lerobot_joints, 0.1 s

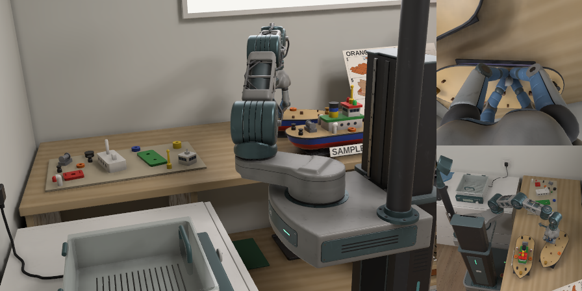R joints 45 71 49 48 2 84 -53, -50 -571 94, 0 1 -100, 42 -91 -1, 10, tips 0 -15 156, 15 0 157, 0 14 156, -14 0 157. Torso joints 576. Base. Camera 548 1013 557, -22 -92 -32, -97 25 -4
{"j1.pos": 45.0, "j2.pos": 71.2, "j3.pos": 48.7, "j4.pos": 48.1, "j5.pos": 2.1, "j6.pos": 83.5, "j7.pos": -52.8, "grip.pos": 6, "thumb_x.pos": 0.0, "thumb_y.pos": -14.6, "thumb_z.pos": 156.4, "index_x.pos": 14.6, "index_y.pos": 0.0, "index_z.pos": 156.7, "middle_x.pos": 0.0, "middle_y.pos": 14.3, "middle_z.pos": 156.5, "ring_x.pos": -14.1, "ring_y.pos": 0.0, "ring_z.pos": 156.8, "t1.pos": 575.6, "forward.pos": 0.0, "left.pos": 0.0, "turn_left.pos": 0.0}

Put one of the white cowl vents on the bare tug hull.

{"j1.pos": 45.0, "j2.pos": 71.1, "j3.pos": 49.0, "j4.pos": 48.1, "j5.pos": 2.0, "j6.pos": 83.2, "j7.pos": -52.6, "grip.pos": 0, "thumb_x.pos": 0.0, "thumb_y.pos": -9.6, "thumb_z.pos": 154.4, "index_x.pos": 6.6, "index_y.pos": 0.0, "index_z.pos": 152.7, "middle_x.pos": 0.0, "middle_y.pos": 6.3, "middle_z.pos": 153.5, "ring_x.pos": -5.1, "ring_y.pos": 0.0, "ring_z.pos": 152.8, "t1.pos": 575.5, "forward.pos": 0.1, "left.pos": 0.0, "turn_left.pos": 0.0}
